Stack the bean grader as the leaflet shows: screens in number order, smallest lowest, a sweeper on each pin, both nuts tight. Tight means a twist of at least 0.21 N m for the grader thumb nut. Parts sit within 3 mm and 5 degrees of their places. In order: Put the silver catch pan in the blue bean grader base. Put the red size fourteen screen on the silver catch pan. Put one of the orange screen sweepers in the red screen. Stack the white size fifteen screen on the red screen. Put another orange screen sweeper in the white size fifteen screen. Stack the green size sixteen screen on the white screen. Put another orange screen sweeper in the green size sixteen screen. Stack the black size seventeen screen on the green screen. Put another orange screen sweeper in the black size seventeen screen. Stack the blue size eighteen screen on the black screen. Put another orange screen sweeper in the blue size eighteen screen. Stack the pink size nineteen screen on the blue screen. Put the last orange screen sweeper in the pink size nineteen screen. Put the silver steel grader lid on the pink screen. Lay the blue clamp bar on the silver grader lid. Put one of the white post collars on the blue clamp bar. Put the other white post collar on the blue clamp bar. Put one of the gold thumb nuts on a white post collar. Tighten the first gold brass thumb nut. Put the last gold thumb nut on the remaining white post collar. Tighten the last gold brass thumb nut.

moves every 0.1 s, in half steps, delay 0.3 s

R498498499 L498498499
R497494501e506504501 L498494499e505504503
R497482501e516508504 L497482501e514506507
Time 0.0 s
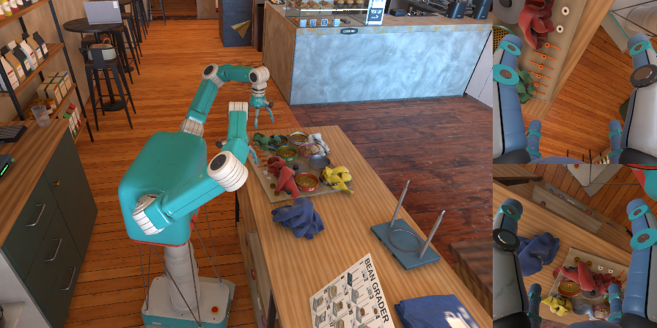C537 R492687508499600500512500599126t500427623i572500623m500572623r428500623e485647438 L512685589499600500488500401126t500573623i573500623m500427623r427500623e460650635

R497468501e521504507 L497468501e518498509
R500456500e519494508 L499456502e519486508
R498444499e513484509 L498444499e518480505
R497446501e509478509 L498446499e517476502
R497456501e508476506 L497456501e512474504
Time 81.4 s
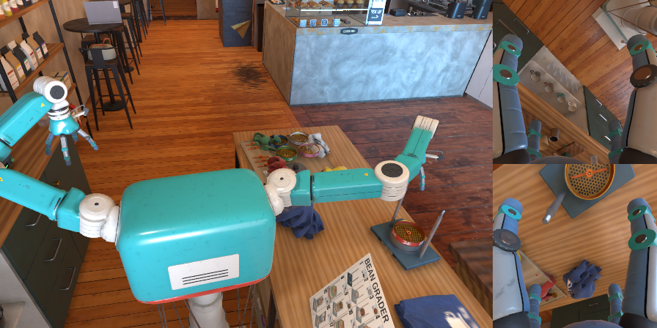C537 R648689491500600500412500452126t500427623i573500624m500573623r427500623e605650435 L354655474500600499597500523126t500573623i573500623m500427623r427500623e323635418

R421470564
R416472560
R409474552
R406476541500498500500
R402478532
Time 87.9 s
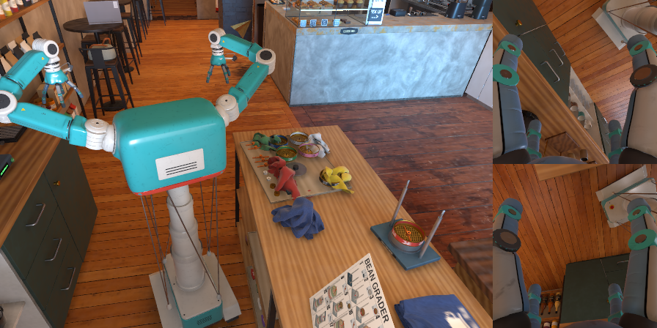C537 R463666670500600500425500434126t500427623i573500624m500573623r427500623e522631632 L302655573501600499590500543126t500573623i573500623m500427623r427500623e283634511

R586540548500496500500
R586540548500496500500
R586540548500496500500
R587540546502496501500
R589542541503496499500
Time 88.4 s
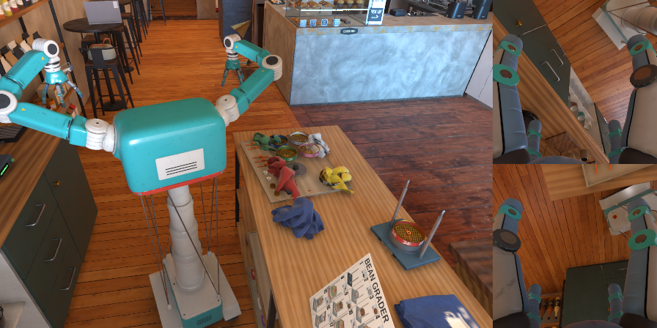C537 R484676681500600499428499431126t500427623i573500624m500573623r427500623e531637629 L302655573501600499590500543126t500573623i573500623m500427623r427500623e283634512

R591546533501496498500
R592548524500496500500
R593550513502496501500
R593550504502496501500
R592550501500496500500
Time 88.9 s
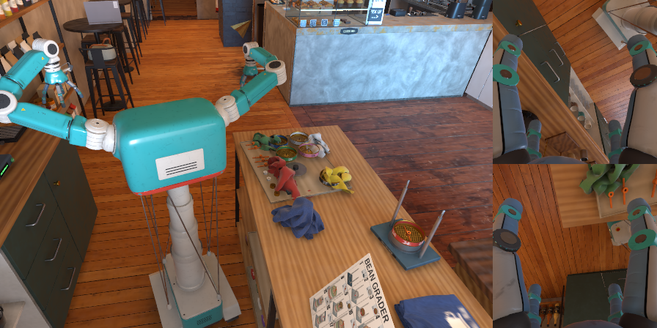C537 R508689693500600499431500428126t500427623i573500624m500573623r427500623e535642626 L302655573501600499590500543126t500573623i573500623m500427623r427500623e283634512

R594552502500496500500
R594554502500496500500e504508497
R593554499501496498500
R590552493503496499500
R588556483502496501500
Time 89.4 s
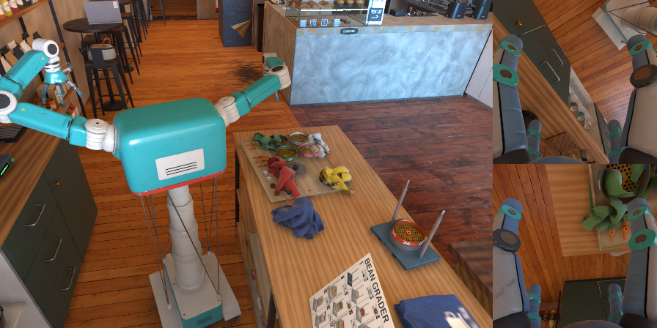C537 R534703695499600499434499425126t500427623i573500624m500573623r427500623e539646623 L302655573501600499590500543126t500573623i573500623m500427623r427500623e283634512

R583558472500496500500
R579562462500496500500
R574562455500496500500
R572562450500496500500
R570560449502496501500
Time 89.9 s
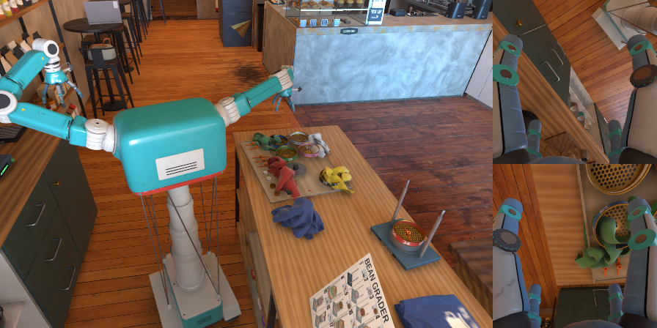C537 R559719691500600500437500423126t500427623i573500624m500573623r427500623e541650623 L302655573501600499590500543126t500573623i573500623m500427623r427500623e283634512

R567556454503496499500
R551544464
R534530475500498500500
R516512486
R505502496
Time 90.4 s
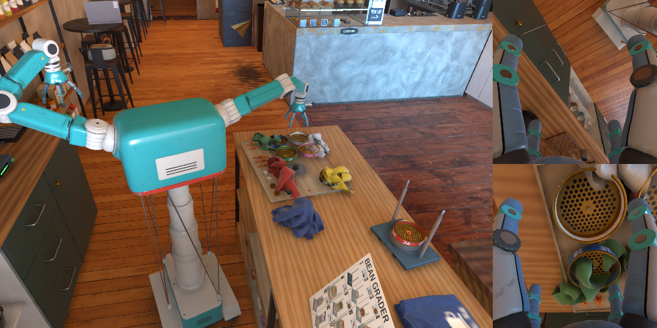C537 R579737678500600500440500420126t500427623i573500624m500573623r427500623e544656621 L302655573501600499590500543126t500573623i573500623m500427623r427500623e283634512

hold
hold
hold
hold
R498498499
hold
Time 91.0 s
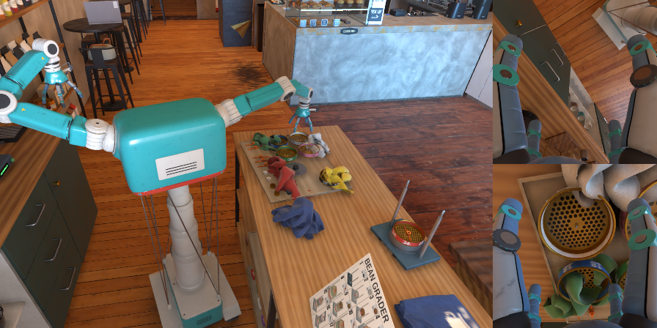C537 R583741675500600500441500420126t500427623i573500624m500573623r427500623e544659621 L302655573501600499590500543126t500573623i573500623m500427623r427500623e283634512

hold
hold
R501512498
R504528497
R505548496
R506560494
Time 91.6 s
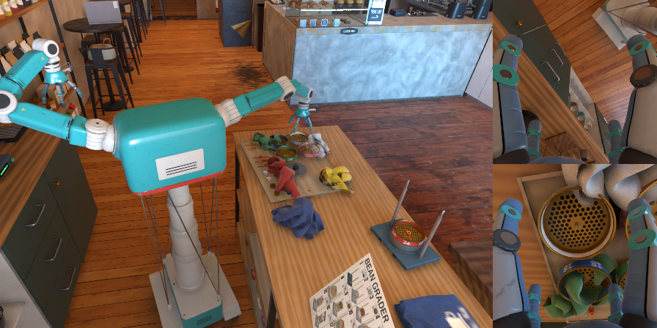C537 R583741675500600500441500420126t500427623i573500624m500573623r427500623e545659621 L302655573501600499590500543126t500573623i573500623m500427623r427500623e283634512

R505558496
R504546497
R501532498
R500520500
R500510500
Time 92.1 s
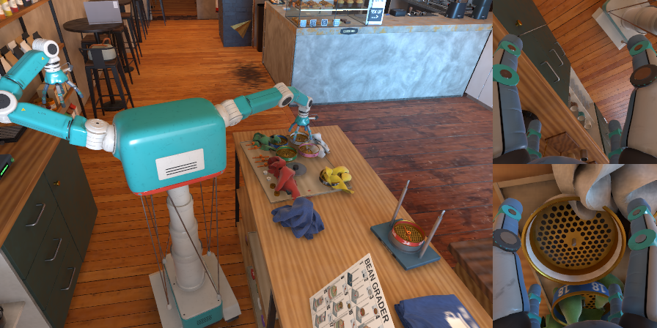C537 R584755674500600500441500420126t500427623i573500624m500573623r427500623e543668624 L302655573501600499590500543126t500573623i573500623m500427623r427500623e283634512

hold
hold
hold
Rt500509500i491500500m500492500r509500500
Rt500511501i491500502m500491502r509500502
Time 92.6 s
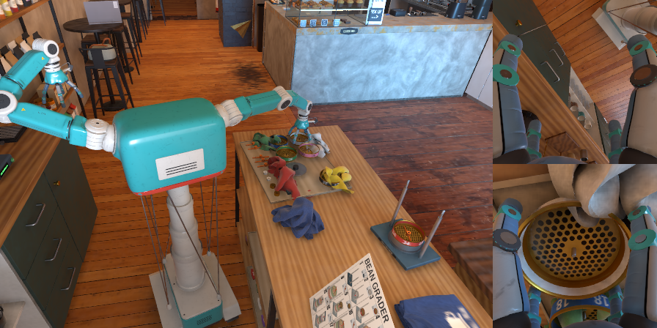C537 R584760674500600500441500420126t500427623i573500624m500573623r427500623e542673625 L302655573501600499590500543126t500573623i573500623m500427623r427500623e283634512

Rt500515504i477500505m500477505r523500505
Rt500496499i499500498m500498499r498500499
Rt500507501i489500502m500488502r514500502
Rt500524501i465500500m500464500r537500500
Rt500540499i443500493m500443493r558500492
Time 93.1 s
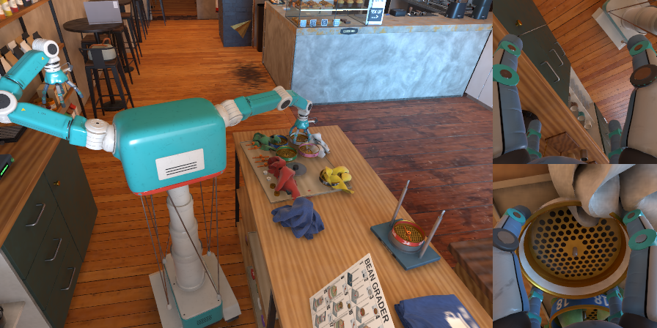C537 R584759674500600500441500419116t500435625i564500625m500565625r435500625e542673625 L302655573501600499590500543126t500573623i573500623m500427623r427500623e283634512

Rt500540498i441500491m500441491r559500490
R501486498
R501468498
R495440504
R484416514
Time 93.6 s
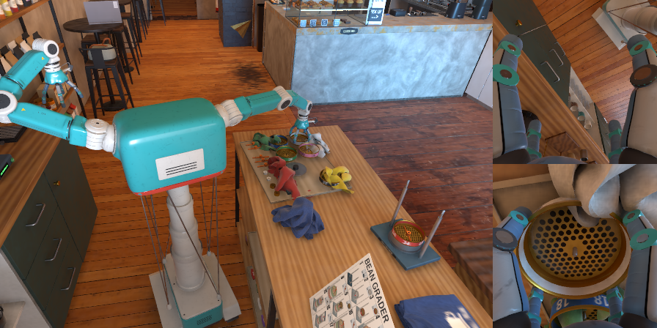C537 R584759674500600500441500419113t500437625i563500625m500563625r437500624e542673625 L302655573501600499590500543126t500573623i573500623m500427623r427500623e283634512

R472408528498500499500
R457416543
R449424554500498500500
R445426557
R441426552500498500500e477474522
